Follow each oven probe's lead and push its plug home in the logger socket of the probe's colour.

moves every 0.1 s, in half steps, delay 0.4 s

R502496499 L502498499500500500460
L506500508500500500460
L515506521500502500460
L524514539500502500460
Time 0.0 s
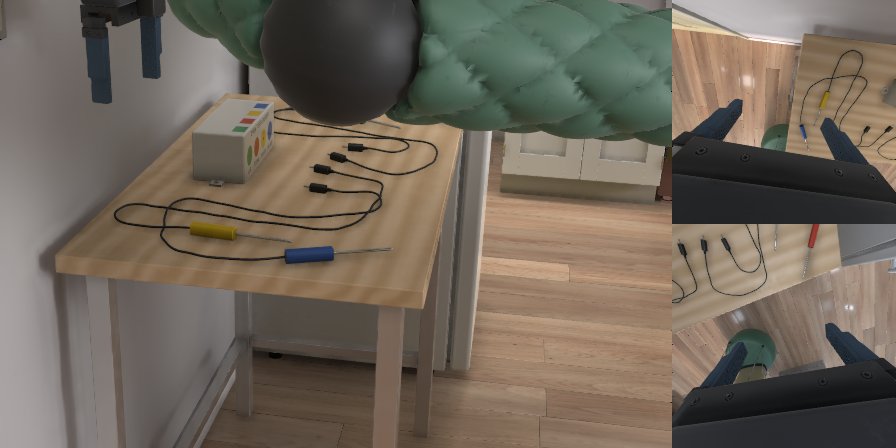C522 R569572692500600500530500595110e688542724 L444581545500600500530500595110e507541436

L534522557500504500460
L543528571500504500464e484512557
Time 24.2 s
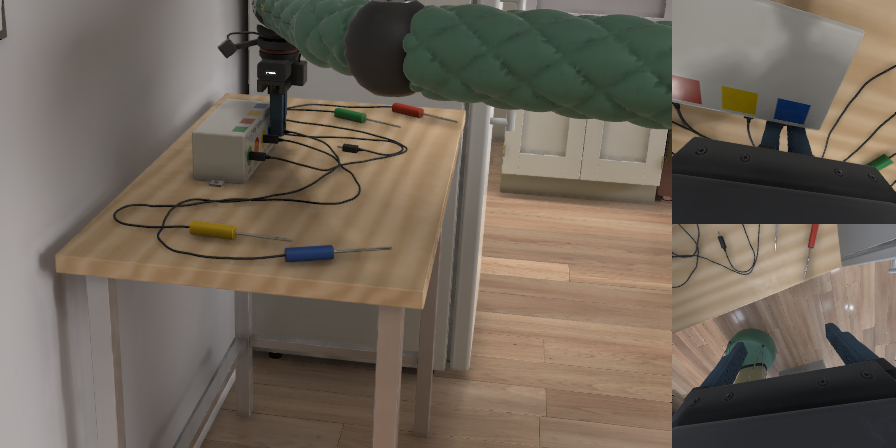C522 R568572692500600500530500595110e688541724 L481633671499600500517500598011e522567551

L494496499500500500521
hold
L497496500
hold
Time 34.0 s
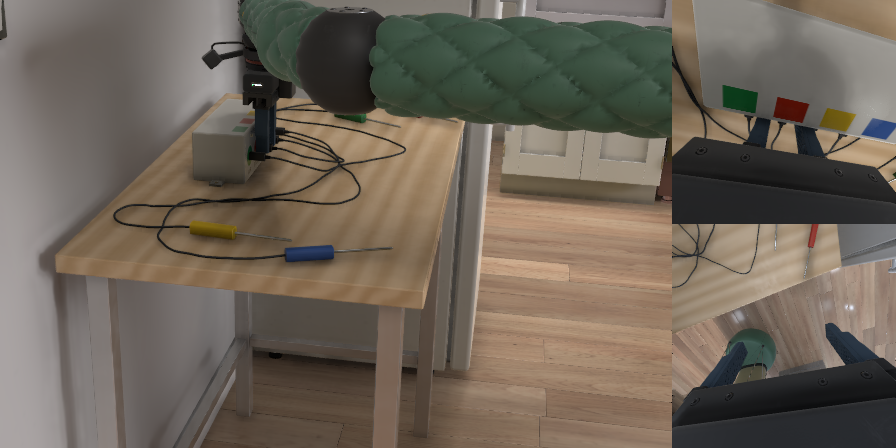C522 R568572692500600500530500595110e688542724 L478630649499600500517500598032e509563526

L551418502500500500540e506466513
L548436502500500500540e507476515
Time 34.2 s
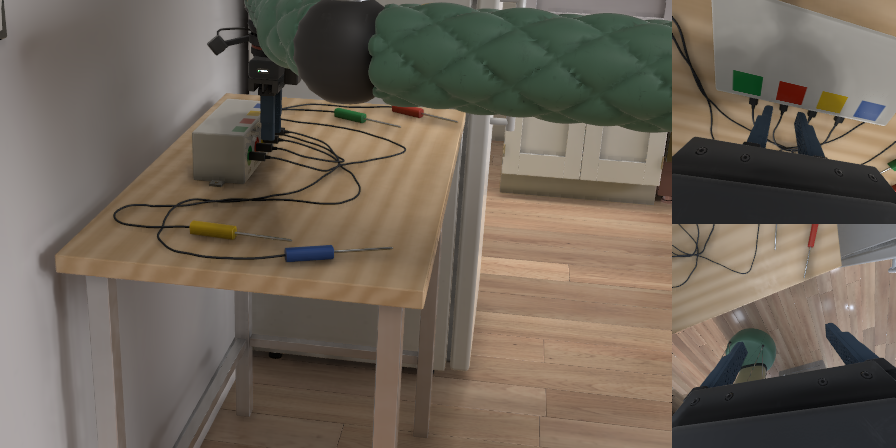C522 R569572692500600500530500595110e688541724 L481622649499600500517500598032e509559525

L537452501500500500525e507484515
L526464500
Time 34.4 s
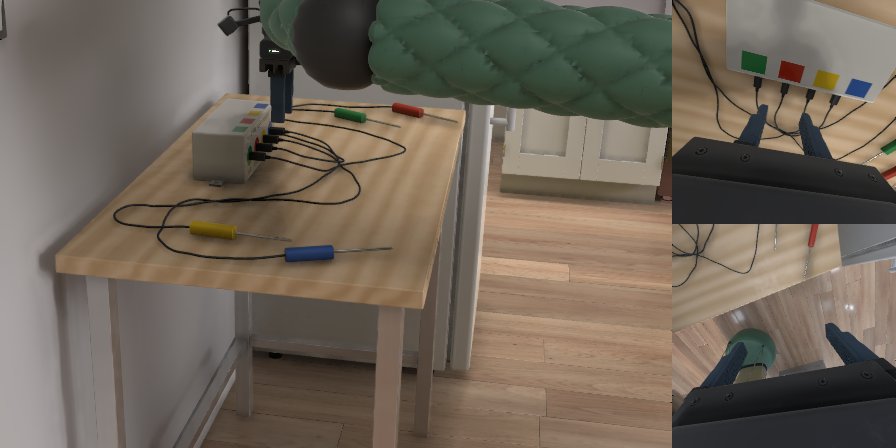C522 R569572692500600500530500595110e688541724 L486614649499600500517500598066e508555524

L513482497
hold
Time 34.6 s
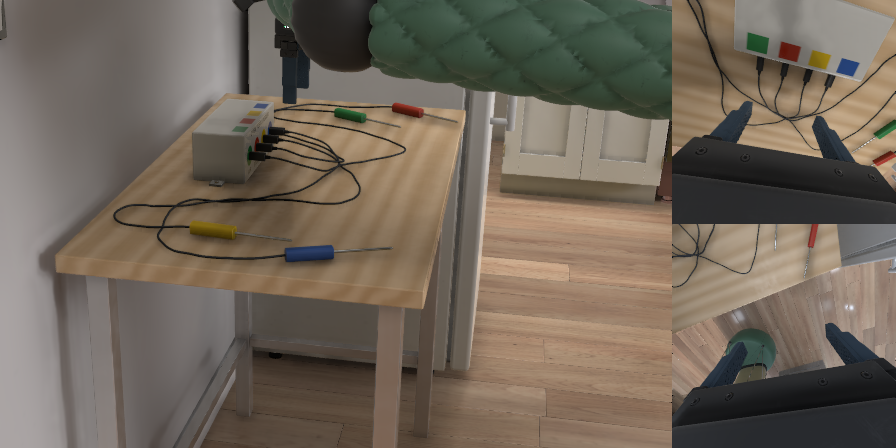C522 R569572692500600500530500595110e688542724 L492607650499600500517500598105e508551523

hold
L502496499
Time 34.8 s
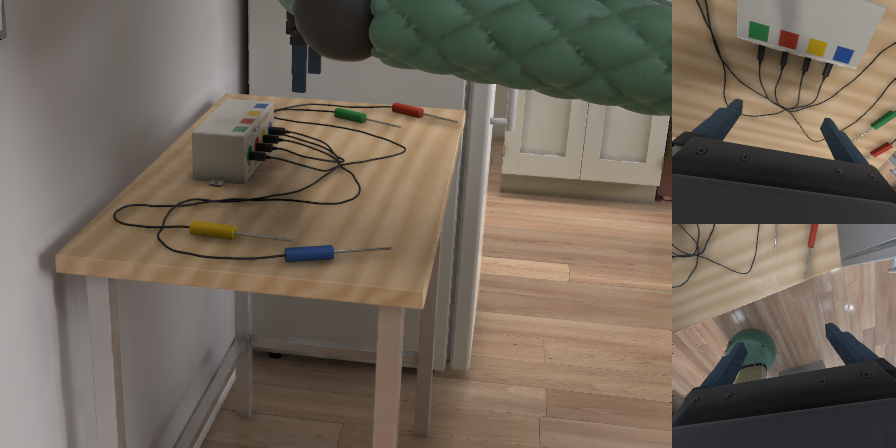C522 R569572692500600500530500595110e688541724 L494603650499600500517500598110e509549523

hold
hold
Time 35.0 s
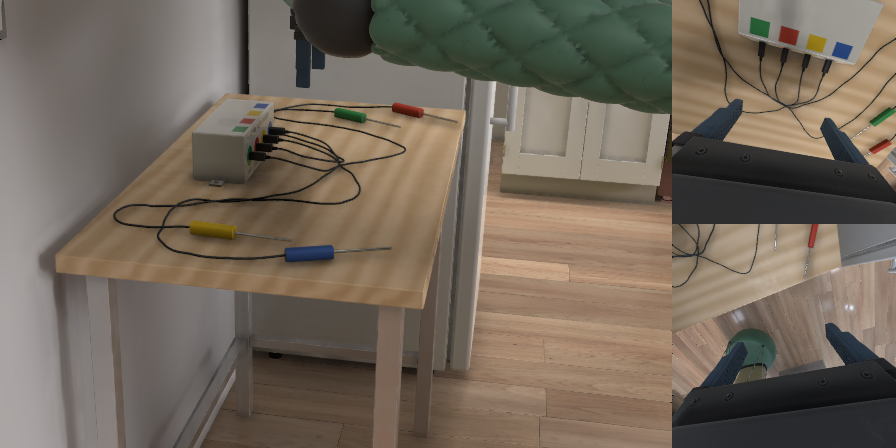C522 R569572692500600500530500595110e688541724 L495603650499600500517500598110e509549523

hold
hold
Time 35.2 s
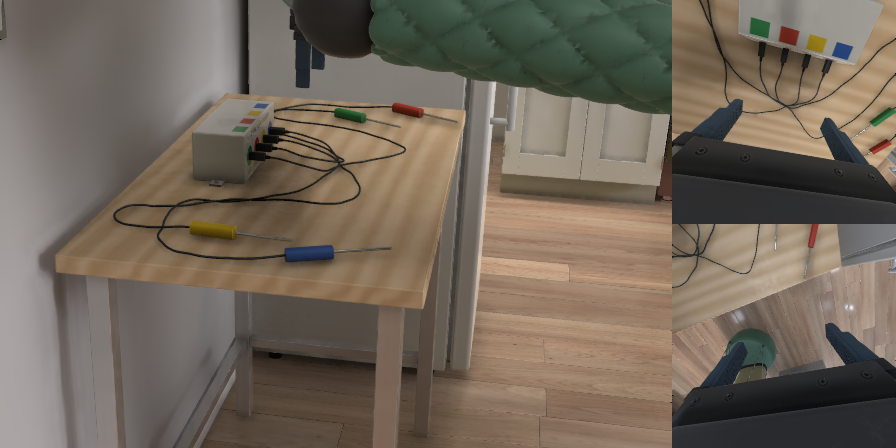C522 R569572692500600500530500595110e688542724 L495603650499600500517500598110e509549523

hold
hold
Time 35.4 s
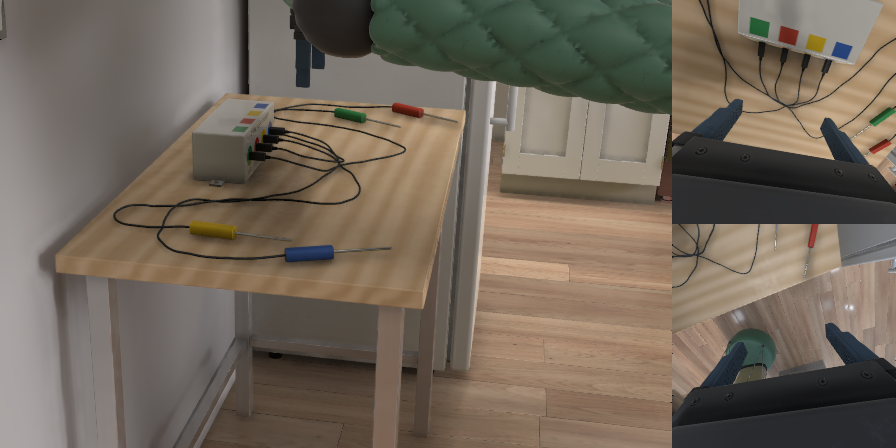C522 R569572692500600500530500595110e688542724 L495603650499600500517500598110e509549523

hold
hold
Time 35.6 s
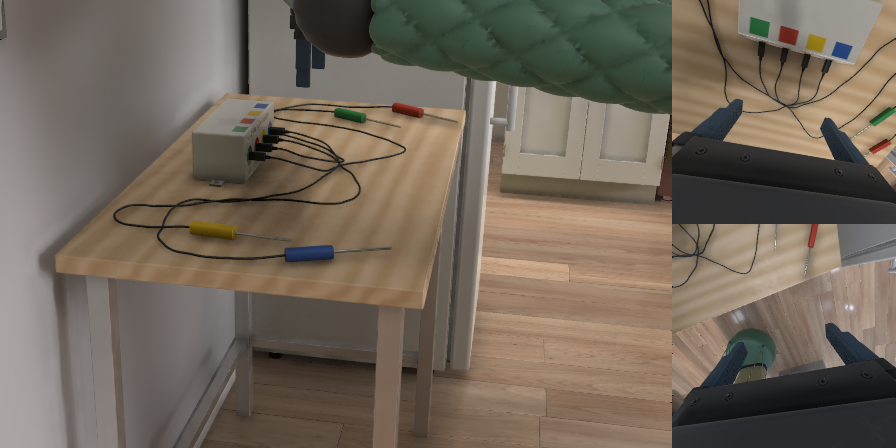C522 R569572692500600500530500595110e688542724 L495603650499600500517500598110e509549523

hold
hold
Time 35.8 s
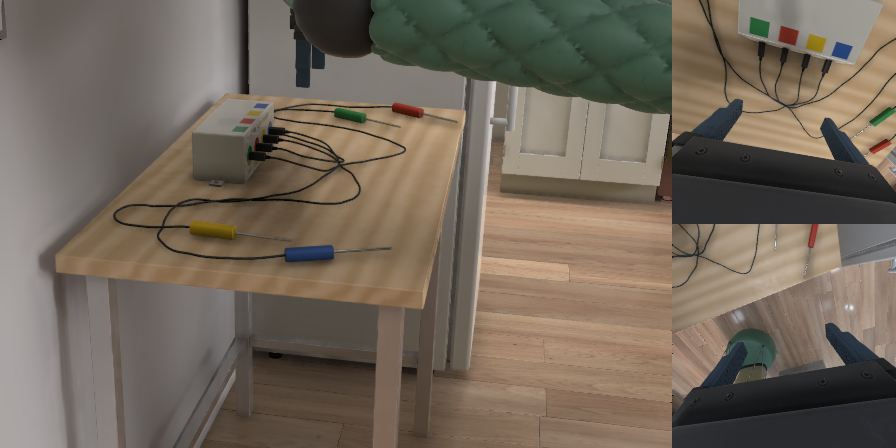C522 R569572692500600500530500595110e688542724 L495603650499600500517500598110e509549523

hold
hold
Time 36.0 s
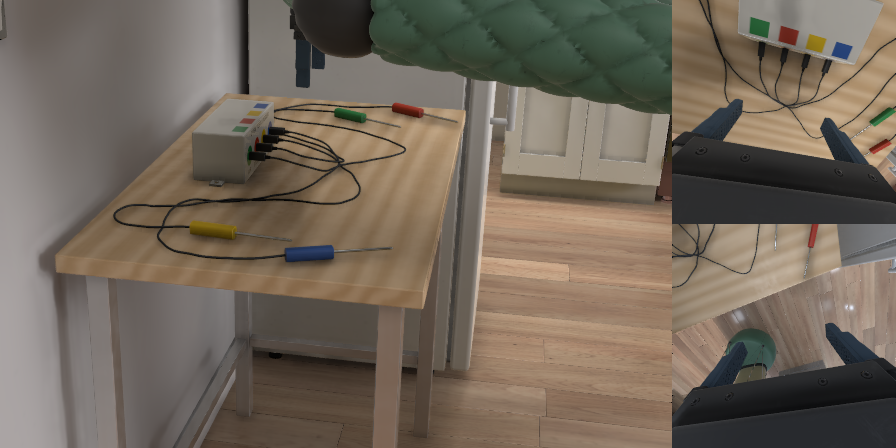C522 R569572692500600500530500595110e688542724 L495603650499600500517500598110e509549523

done
